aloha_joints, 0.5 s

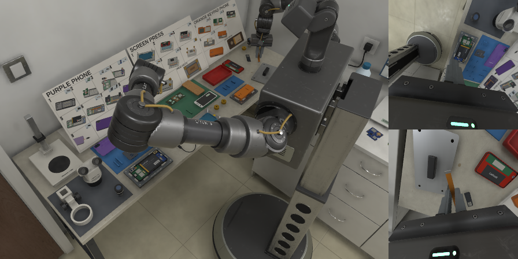R joints 97 75 -119 93 -69 0 -11, 411 -585 905, 0 -1 -100, 87 49 0, 10. L joints 130 47 -124 123 -73 20 66, 440 332 1106, 0 0 -100, 100 -9 0, 0. Torso joints 789. Base. Camera -72 855 1967, 35 -56 -75, -85 -53 0
[2.266, 0.817, -2.158, 2.151, -1.277, 0.355, 1.155, 0.00, 1.700, 1.308, -2.070, 1.628, -1.197, 0.005, -0.201, 0.09, 0.789, 0.000, 0.000, 0.000]

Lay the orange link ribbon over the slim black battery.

[2.268, 0.818, -2.158, 2.151, -1.278, 0.356, 1.154, 0.00, 1.661, 1.121, -2.030, 1.854, -1.199, -0.066, 0.196, 0.00, 0.788, 0.000, 0.000, 0.000]
